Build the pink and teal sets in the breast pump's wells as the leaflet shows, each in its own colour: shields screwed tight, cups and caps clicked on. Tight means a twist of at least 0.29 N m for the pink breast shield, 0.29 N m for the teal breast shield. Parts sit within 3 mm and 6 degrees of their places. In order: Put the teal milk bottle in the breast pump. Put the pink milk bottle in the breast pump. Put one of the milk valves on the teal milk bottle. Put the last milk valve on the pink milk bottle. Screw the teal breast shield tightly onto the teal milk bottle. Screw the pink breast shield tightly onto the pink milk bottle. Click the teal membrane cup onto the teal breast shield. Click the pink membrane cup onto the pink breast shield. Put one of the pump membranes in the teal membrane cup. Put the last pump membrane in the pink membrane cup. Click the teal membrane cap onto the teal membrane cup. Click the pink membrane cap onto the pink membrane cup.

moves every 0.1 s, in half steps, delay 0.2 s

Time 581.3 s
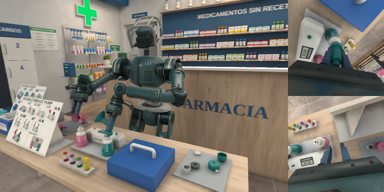C513 R395584500478590463414500551027e388563586 L454592459471593476480470407027e545551469

L495500496501500498500
L495500496502500496500
L495500496506500492500
L495500497511500487500
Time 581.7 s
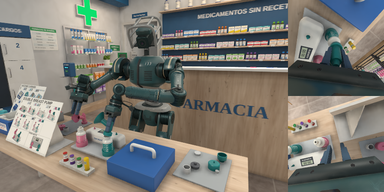C513 R395584500478590463414500551027e388563586 L454592458472593476480470407027e544551469

L495500497514500485500
L495500496516500481500
L495500496516500481500
L495500497516500481500
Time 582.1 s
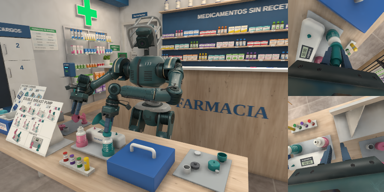C513 R395584500478590463414500551027e388563586 L453592457481597484477480405027e539549470

L496502498515500483500
L498504499514500485500
L500508500511500487500
L502510501506500492500
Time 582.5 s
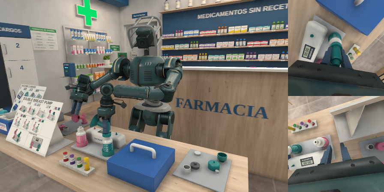C513 R395584500478590463414500551027e388563586 L452593457496600497475496403027e528546471

L503508499
L500504500
hold
hold
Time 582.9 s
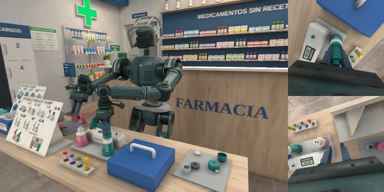C513 R395584500478590463414500551027e388563586 L452594457500600500475500403027e526545472

R524494492494488504540 L500504500500528500500
R551488482485474508540 L500510500500560500500
R570486474477466511540 L502510501501584498500
R576486472472462511539 L503510499499598497500
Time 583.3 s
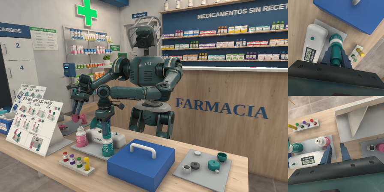C513 R398583499479589459411500546032e388563586 L452595457499600500462500407027e525545472

R578486471471460508500 L501510498499606497500
R580484472471460506500 L501510498498608499500
R583486471471460504500 L501510498498606499500
R583486471472460502500 L501510498498606499500
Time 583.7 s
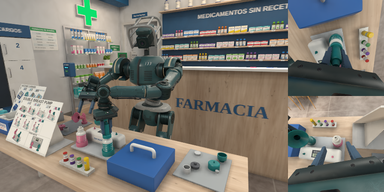C513 R414580493487577438402500520068e390566588 L452595457500600500411500455027e526543472

R582486473471460500500 L501510498498608499500
R581490475470462497500 L501510498497608501500
R572496479473466496500 L501510498497608501500
R557500483479472497500 L499510497499608502500
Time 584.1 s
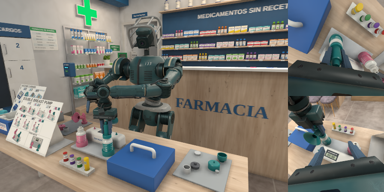C513 R432577487507562422400500491075e392570590 L452595457500600501405500530027e526541471

R531502491488484497500 L499510497500608500500
R511502496 L499510497499608502500
L498510499499606502500
L498510499499608502500
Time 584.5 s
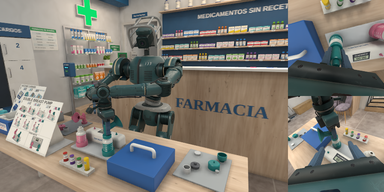C513 R442577485521551417403500475075e394573591 L452595457501600501454500589027e525539471

L498510499499608502500
L498508499499608502500
L498508499501608503500
L498508499501608503500
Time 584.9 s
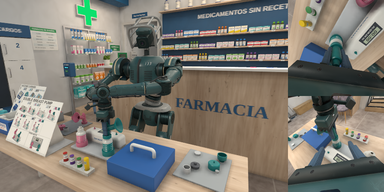C513 R442577485521551417403500475075e394573591 L452595457501600500530500596027e525538470

L498508499501606503500
L498508499499608502500
L497508501500608500500
L498508499502608501500
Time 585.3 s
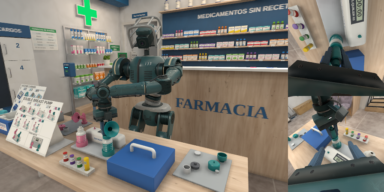C513 R442577485521551417403500475075e394573591 L452595457501600500588500547027e526536470

L500508500502608501500
L500508500502608501500
L499508502500606500500
L499508502500604500500
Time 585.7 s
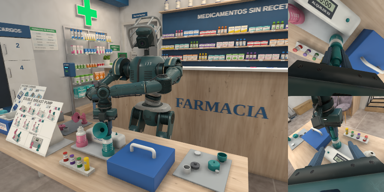C513 R442577485521551417403500475075e394573591 L452595457500600500596500471027e526535470

L500508500500592500500
L500508500500574500500
L500508500500544500500
hold
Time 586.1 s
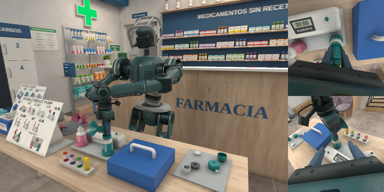C513 R442577485521551417403500475075e394573591 L452596457500600500555500416027e526534470

hold
hold
L500474500
L500442500501494498500
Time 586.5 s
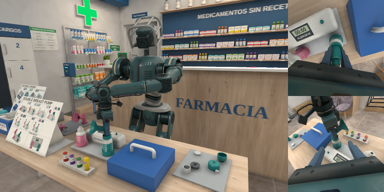C513 R442577485521551417403500475075e394573591 L452596457500600500543500410027e526534470

L499436502504464500500
L498458504506430501500
L499476502509406500500
L499482502509398500500
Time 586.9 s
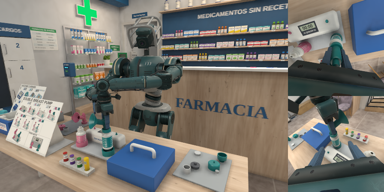C513 R442577485521551417403500475075e394573591 L452585457500600502565502424027e526529469

L500484504510394498500
L500484504511394496500
L498484504512394493500
R500500500 L498484504511394490500
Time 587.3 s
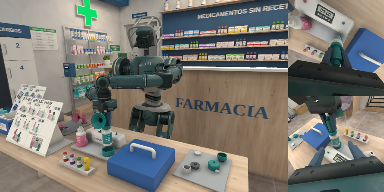C513 R442577484521551417403500475075e394573591 L452582458498600508599503490027e527529469

L497484507511394490500
L497484507511396490500
L497484505512396488500
L497484505513394486500
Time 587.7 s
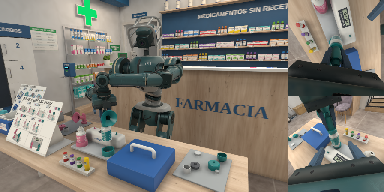C513 R442577484521551417403500475075e394573591 L451579459497599513584495555027e526528469

L496484509515394483500
L496486509514396480500
L496486509514398480500
L496486509514396480500
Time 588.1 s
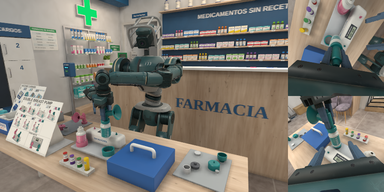C513 R442577484521551417403500475075e394573591 L450575460495598520521481596027e526527469

L497486510515396478500
L495486511516398477500
L495486511517398475500
L494486513517398470500
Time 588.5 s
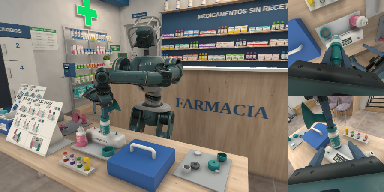C513 R442577484521551417403500475075e394573591 L450572462493596526439475575027e525526469

L494488513517398470500
L493490514517400468500
L495490515517400468500
L493490514518400467500
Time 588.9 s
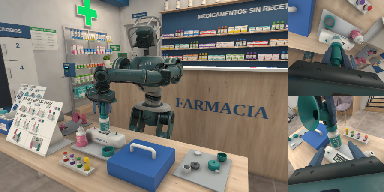C513 R442577484521551417403500475075e394573591 L448570465492594532401488510027e524525470

L493492514519400465500
L493494514520404463500
L493496514519412465500
L494498513515424469500e498504499
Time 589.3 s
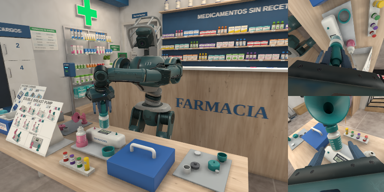C513 R442577484521551417403500475075e394573591 L447568468491592537415512449027e524524470

L497498507509454482500e500506500
hold
hold
L500500500500500500500
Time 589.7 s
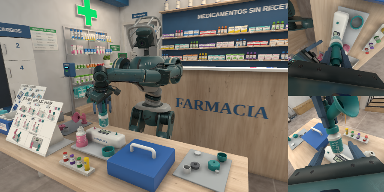C513 R442577484521551417403500475075e394573591 L446567470490591541448530420027e523524470

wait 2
R504508487
R509516471
R510520465
R509520467
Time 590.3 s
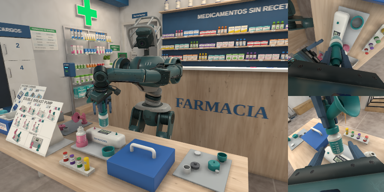C513 R443578482521551417403500475075e396574589 L446568470490591541449530420027e523524470

R511520468
R510518469500500500472
R507510481
hold
